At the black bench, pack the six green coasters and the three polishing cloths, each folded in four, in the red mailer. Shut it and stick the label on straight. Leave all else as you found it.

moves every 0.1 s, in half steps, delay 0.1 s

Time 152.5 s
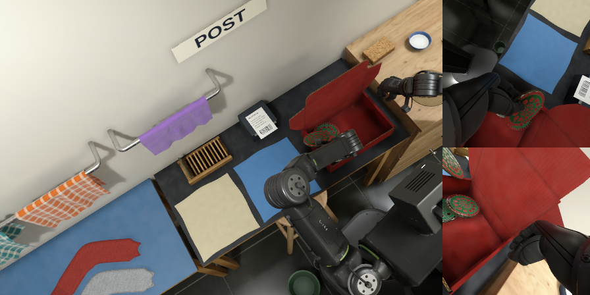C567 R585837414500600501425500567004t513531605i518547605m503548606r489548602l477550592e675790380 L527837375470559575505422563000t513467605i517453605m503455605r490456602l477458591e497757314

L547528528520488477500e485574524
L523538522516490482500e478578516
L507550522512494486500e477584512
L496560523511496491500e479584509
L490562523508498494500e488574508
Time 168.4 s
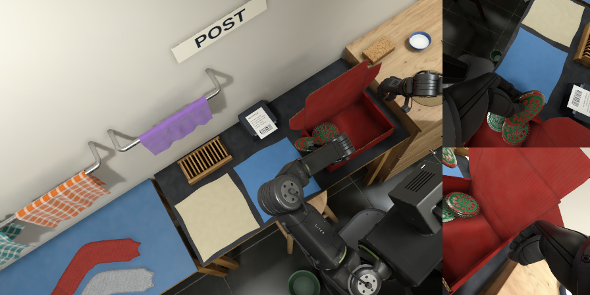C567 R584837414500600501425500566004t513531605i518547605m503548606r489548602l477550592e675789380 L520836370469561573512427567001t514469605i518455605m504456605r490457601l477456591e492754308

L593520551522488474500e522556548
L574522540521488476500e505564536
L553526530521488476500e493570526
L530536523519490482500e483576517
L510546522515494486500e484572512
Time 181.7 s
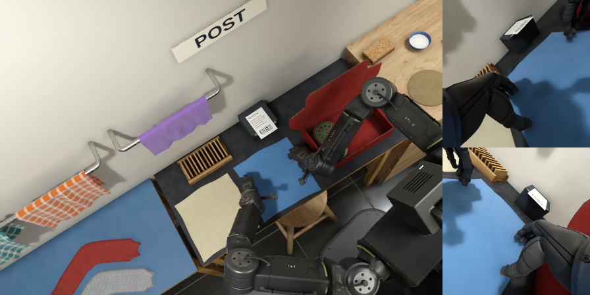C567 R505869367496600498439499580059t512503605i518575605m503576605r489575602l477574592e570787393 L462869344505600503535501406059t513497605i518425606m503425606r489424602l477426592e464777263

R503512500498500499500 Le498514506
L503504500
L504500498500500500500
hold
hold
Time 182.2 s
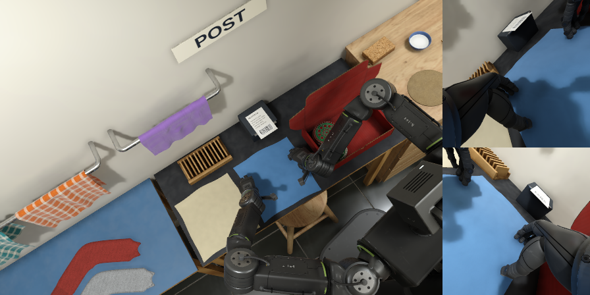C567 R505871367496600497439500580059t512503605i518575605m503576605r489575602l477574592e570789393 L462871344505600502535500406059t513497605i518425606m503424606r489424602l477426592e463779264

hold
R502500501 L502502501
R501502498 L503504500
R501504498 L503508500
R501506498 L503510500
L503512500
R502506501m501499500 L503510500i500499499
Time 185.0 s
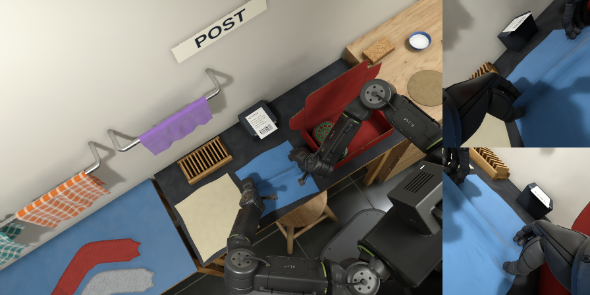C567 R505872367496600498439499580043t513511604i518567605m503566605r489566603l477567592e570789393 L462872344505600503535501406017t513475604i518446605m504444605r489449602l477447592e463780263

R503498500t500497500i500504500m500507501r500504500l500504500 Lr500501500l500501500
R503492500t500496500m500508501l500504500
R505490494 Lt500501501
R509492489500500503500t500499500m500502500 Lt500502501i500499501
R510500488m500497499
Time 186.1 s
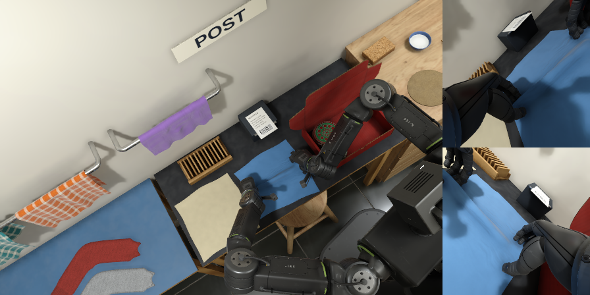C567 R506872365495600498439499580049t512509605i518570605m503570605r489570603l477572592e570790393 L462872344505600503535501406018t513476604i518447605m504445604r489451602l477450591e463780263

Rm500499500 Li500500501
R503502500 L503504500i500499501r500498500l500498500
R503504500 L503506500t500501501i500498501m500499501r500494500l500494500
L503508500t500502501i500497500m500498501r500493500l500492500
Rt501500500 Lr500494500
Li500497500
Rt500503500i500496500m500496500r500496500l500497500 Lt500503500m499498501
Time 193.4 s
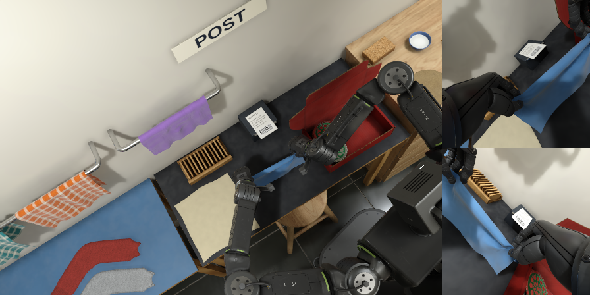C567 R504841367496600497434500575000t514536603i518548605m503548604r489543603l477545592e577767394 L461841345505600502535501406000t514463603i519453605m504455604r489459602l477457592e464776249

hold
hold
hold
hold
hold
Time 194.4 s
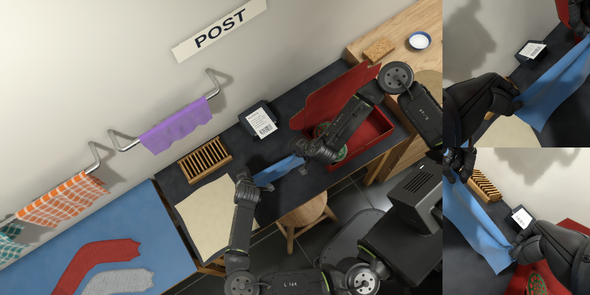C567 R504841367496600497434500575000t514536603i518548605m503548604r489543603l477545592e577767394 L461841345505600502535501406000t514463603i519453605m504455604r489459602l477457592e464776249

hold
R509502489500498500500 L508500488
R515506476498496499500 L517502475
R524512460e486484485 L525506456
R530516447498494499500e480478477 L533506444
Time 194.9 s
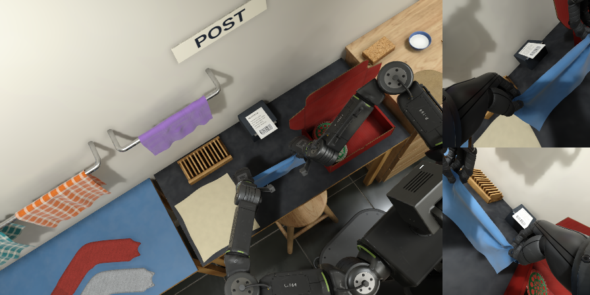C567 R505842366496600497433500575000t514536603i518548605m503548604r489543603l477545592e577767394 L462841343505600502535501406000t514463603i519453605m504455604r489459602l477457592e464777248

R535518441498494499500e477484478 L538508435
R538520438497494497500e478498483 L539510433e515532434
R533520447497494497500 L534512442
R527520457497494497500 L527512454
R514518478 L515512476
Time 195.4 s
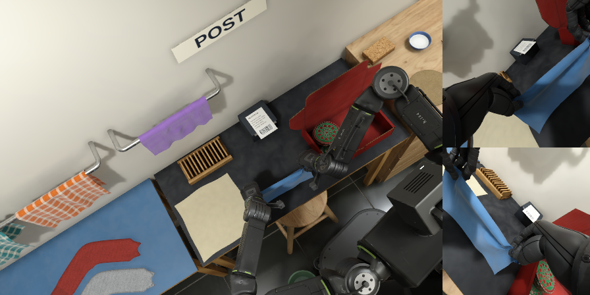C567 R512846354497600495430502572000t514536603i518548605m503548604r489543603l477545592e572765390 L469843330504600503535501406000t514463603i519453605m504455604r489459602l477457592e467782234

R504516498498500499500 L504514495
R491516519 L493514518
R484516534500504500500 L484516531500498500500
R480516538502506501500 L480516538
R483516538502506501500e505526512 L481518537
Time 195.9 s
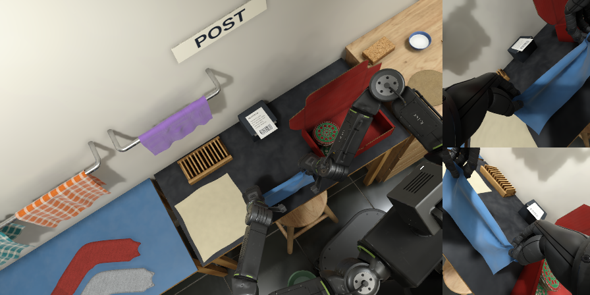C567 R512850353498600494430503571000t514536603i518548605m503548604r489543603l477545592e571768390 L469847330505600503535501406000t514463603i519453605m504455604r489459602l477457592e467783234

R484518534502506501500e504526511 L483520535
R485520532e502524510 L484522531
R487522531502506501500 L485524529499498502500
R487522531 L485524529
R486524528502504501500 L486526528
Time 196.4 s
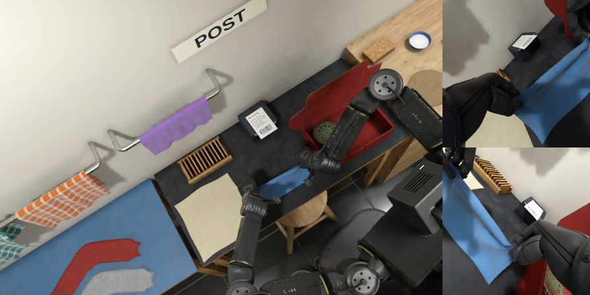C567 R507854361498600495433502574000t514536603i518548605m503548604r489543603l477545592e572772392 L465852337505600502536500407000t514463603i519453605m504455604r489459602l477457592e464783243

R486524528502504501500 L486528528
R488526526502504501500 L488528526502498501500
R489528525502504501500 L489530525
R490528523502504501500 L489530525
R490530523502504501500 L488532524
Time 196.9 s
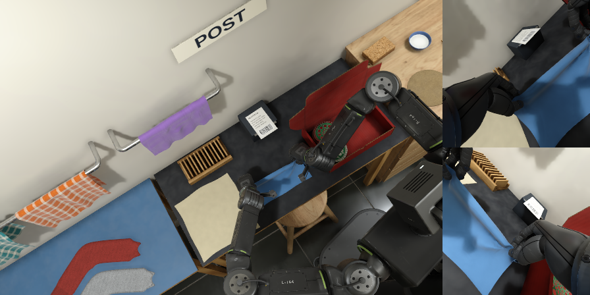C567 R504859366497600496435501576000t514536603i518548605m503548604r489543603l477545592e571777393 L462857343505600502537500407000t514463603i519453605m504455604r489459602l477457592e463785251

R490528523502504501500e500534506 L489530522500498500500
R490526523500504503500e502544507 L489530522
R490524523500504503500e509542511 L490530521
R492524522502504501500e503542505 L490528521e498514533
R493522518 L493526518e499512531
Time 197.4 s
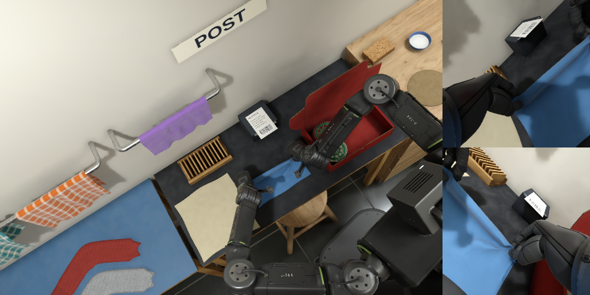C567 R501866372496600496438500578000t514536603i518548605m503548604r489543603l477545592e571784394 L459865348505600502538500407000t514463603i519453605m504455604r489459602l477457592e462789258

R493518515 L493520515e499508528
R495516512499502502500 L495518512e500508521
R496512510 L495512509
hold
Rm500495498 L502502501
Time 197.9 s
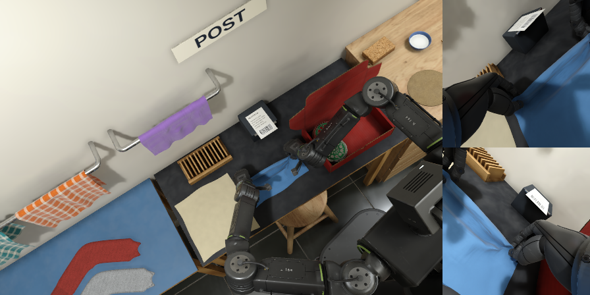C567 R499870375496600496439500579000t514536603i518548605m503548604r489543603l477545592e571789394 L457870352505600502538500407000t514463603i519453605m504455604r489459602l477457592e462790263

L503500500
Ri499488495
Rm501495498
Lt501483492
R500500503t500512495i499491497m500497499r500501499l500501500 L500498503t500489495i498509497m500502499r500497500l500498500
R499500504t499501499i500498499m500501500r500505500l500505500 L499496504t499499499i498503498m500499500r500494500l499495500
R495498509t498488501i500507500m500508500r500512500l500510500 L495496509t499512502i499494500m500491501r500487500l500490500
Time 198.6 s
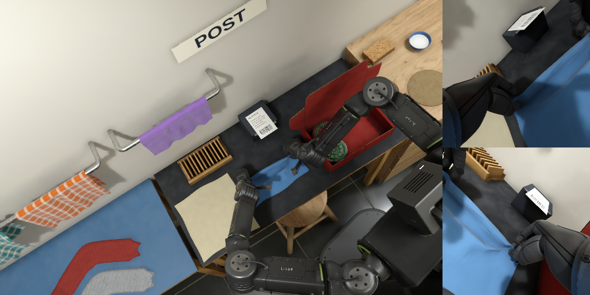C567 R499871376496600496439500579000t514535603i517549605m503548605r489544602l477545592e571789394 L457871352505600502538500407000t514463603i518452606m504455604r489458602l477456591e462791263

R494492510t498492501i500502500m500503500r500506500l500505500 L492492512t499508502i500498500m500496501r500494500l500494500
R492482509502498501500t499487501i500507500m500507500r500508500l500506500 L494482510t499513501i500493500m500493500r500492500l501492500
R492468503503494500500t500495501i500503500m500503501r500503500l500505500 L496468507t500504500i500498500m500498500r500498500l501497500
R492450493503488500500t500492500i500508500m500508500r500508500l500510500 L497450500t500507500i500493500m500493500r500493500l500492500
R492436482501484498500t500498500i500503500m500502500r501503500l500505500 L495436493t500501500i500498500m500498500r500498500l500497500
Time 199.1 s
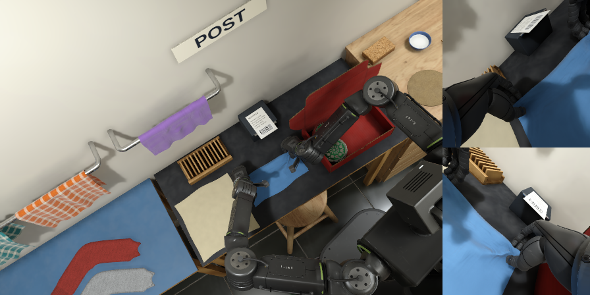C567 R497868378496600497437500578021t513522604i518555605m503556605r489556602l477556592e572788395 L455867354505600502538500407016t513475605i518447605m504447605r489446602l477445592e462789265

R493440475501476498500t500494500i500507500m500506500r501507500l500507500e504456498 L492434485t500506500i500494500m500493500r500493500l500493500
R492452472501470498500t500498500i500502500m500502500r500502500l500502500 L489440480t500502500i500498500m500498500r500498500l500498500
R491468468501464498500t500493500i500507500m500507500r500507500l500507500 L485448471t500507500i500493500m500493500r500493500l500494500
R489476467500462500500t500498500i500502500m500502500r500502500l500502500 L479456463t500502500i500498500m500499500r500498500l500499500
R488482465500458500500t500493500i500506500m500506500r500506500l500506500 L477460456t500507500i500494500m500494500r500494500l500494500
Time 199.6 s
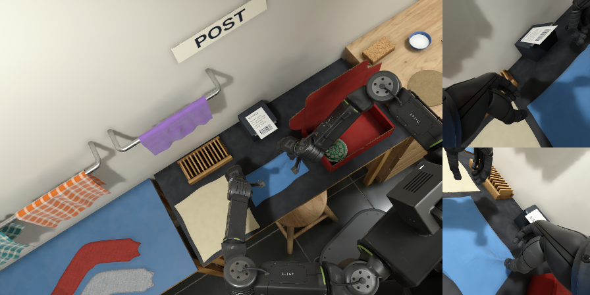C567 R495857372498600498423500564036t512515604i518564605m503564605r490564603l476566592e572780394 L452855350505600502538500407030t512482605i518439605m504439605r489438602l477437592e463783259

R489484464499458502500t500498500i500502500m500502500r500502500l500502500 L475464452t500502500i500499500m500498500r500499500l500498500
R490486465500460500500t500495500i500504500m500505500r500504500l500504500 L475466452t500506500i500495500m500495500r500495500l500495500
R492486469499466502500t500498500i500502500m500502500l500502500e498488496 L479470458t500502500i500498500m500499500r500498500l500498500e506488460
R493490475500472500500t500497500i500503500m500503500r500503500l501502500 L483474467t500503500i500497500m500497500r500497500l500497500
R496492483499480502500 L488480474i500498500
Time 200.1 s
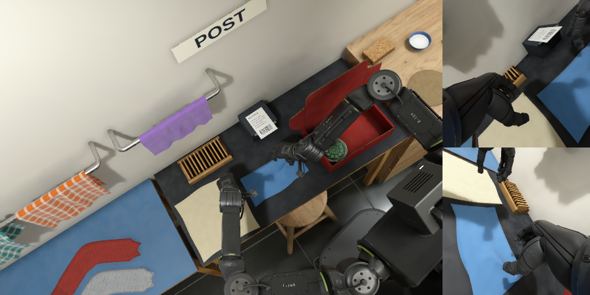C567 R492854365499600497408500539046t512510604i518568605m503569605r490569603l476571592e573778394 L446848341505600502538500407040t512487605i518434605m504434605r489434602l477432592e464781248

R498494490500488500500i500501500m500501500
R501496496
hold
hold
R500502497499492502500t500499500m500501500l500501500 L503498500
R497504492499484502500t500498500i500502500m500502500r500502500l500502500
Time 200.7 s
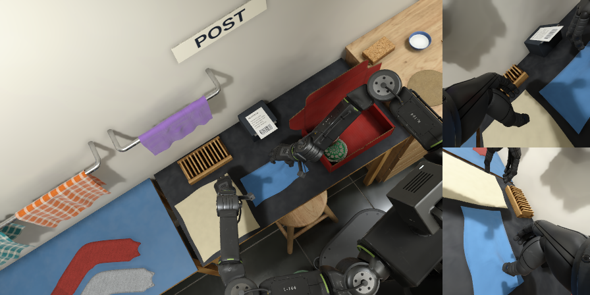C567 R491853363499600497405500532048t512509604i518570605m503570605r490570603l477572592e572777394 L445846338505600502538500407043t512488605i518432605m503432605r489433602l477431592e464780245

R492508488499474502500
R488510484500468500500t500498500i500502500m500502500r500502500l500501500
R485512484500464500500e488518495
R484512481498462499500t500498500i500502500m500502500r500502500l500502499e493526499
R484512481497460500500e497534503
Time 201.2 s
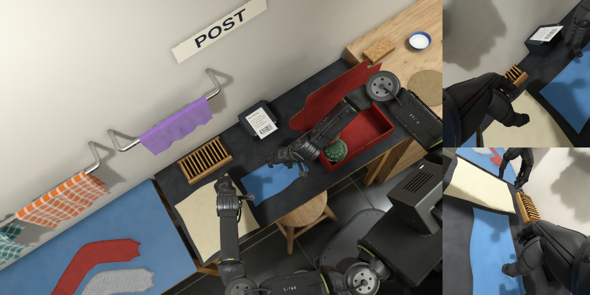C567 R489855360500600497401500514053t512507604i518572605m503572605r490572603l477574592e571778393 L445846338505600502538500407043t512488605i518432605m503432605r489433602l477431592e464780245

R484514481497460500500t500498500i500502500m500502500r500502500l500502499e496538502
R486516485499460502500e490532496
R488518487499460502500t500498500i500501500l499504499e487532494
R489520491499458502500i500501500e491532495
R491524492497458503500m500501500r500501500
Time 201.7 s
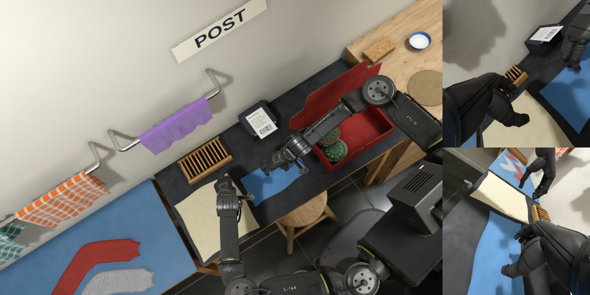C567 R485859357501600495401501484057t512505604i518574605m503574605r490575603l478574592e570785393 L445846338505600502538500407043t512488605i518432605m503432605r489433602l477431592e464780245

R492530493497460503500
R494534495499460504500i500501500
R497534495500464503500
R500532497500470503500
R501528498500480500500
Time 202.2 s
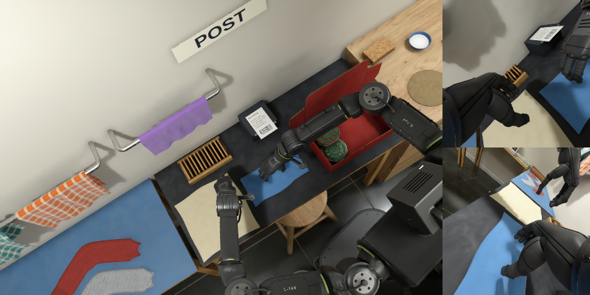C567 R483865355501600494410499455059t512504604i518575605m503575605r489575603l477577591e569796392 L445846338505600502538500407043t512488605i518432605m503432605r489433602l477431592e464780245

R503524500
R503518500
R503512500
hold
hold
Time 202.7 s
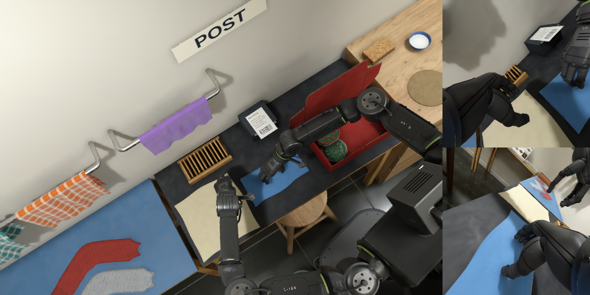C567 R482870355502600494415499448059t512504604i518575605m503575605r489575603l477577591e568803391 L445846338505600502538500407043t512488605i518432605m503432605r489433602l477431592e464780245

hold
hold
R503500500
R503502500
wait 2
R503500500
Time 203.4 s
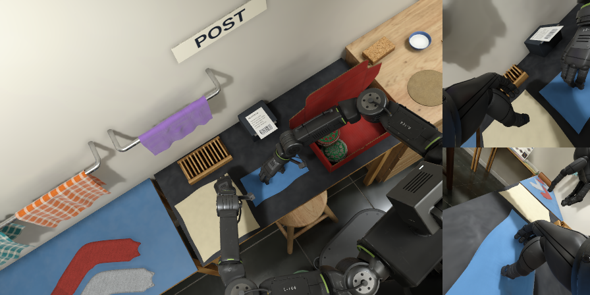C567 R482871355502600494415499448059t512504604i518575605m503575605r489575603l477577591e568803391 L445846338505600502538500407043t512488605i518432605m503432605r489433602l477431592e464780245

R503502500t501503500i500497500m500497500r500498500l500497501
Rt501504500i500498500m500499500r500494500l500495501
Rt501514500i500493500m500496500l500495500
Rt501522498i500489500m500493500r500495500l500496500
R503502500t501523496i500488499m500492499r500496500l500497500
Rt501515497i500491499m500491499r500493500l500494500
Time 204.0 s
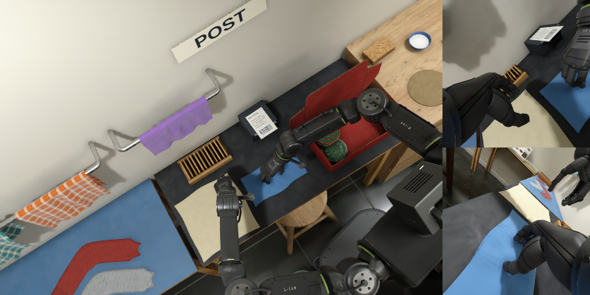C567 R482871355502600495415499448042t513516604i518568605m503572605r490570603l477571592e568803390 L445846338505600502538500407043t512488605i518432605m503432605r489433602l477431592e464780245

Rt500504499i500494499m500492500r500491500l500491500
Rt499497501i500497500r500492499l500492500
R504502498t499496502m500496501r500494499l500494500
Rt499495502i500500501r500496500l500496500
Ri500501500
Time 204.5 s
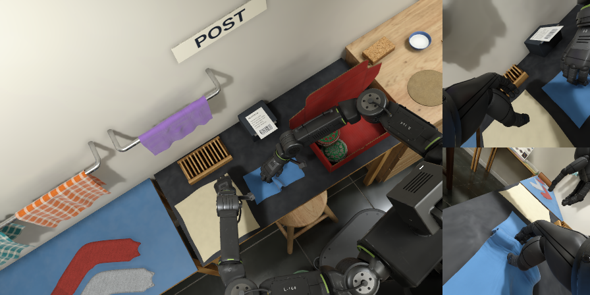C567 R482872355502600494415499448021t513526603i518558605m503562604r490558602l477560592e568804390 L445846338505600502538500407043t512488605i518432605m503432605r489433602l477431592e464780245

R504502501t500495500i500502500m500500501r500501500l500501500
Rt500492501i500505501m500503501r500506500l500506500
Rt500490501i500506501m500505501r500509500l500509500
Rt500491501i500505500
Rt500492501i500504500m500505501
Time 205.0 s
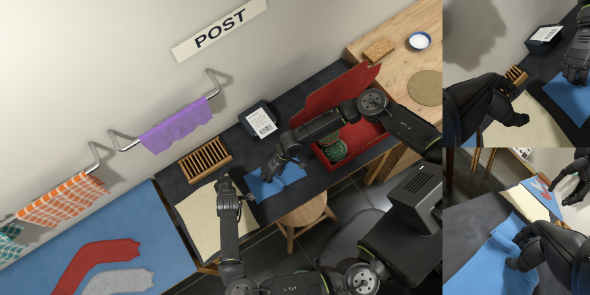C567 R482872355502600494415499448032t513518604i518563606m503563605r490564602l477565592e568803391 L445846338505600502538500407043t512488605i518432605m503432605r489433602l477431592e464780245

Rt500493500m500504500
Rt500493500i500501500m500504500
R503502500t500501500i500497500m500498500r500497500l500498500
Rt500504501i500495500m500496501r500495500l500496500
Ri500495500m500494501r500495500
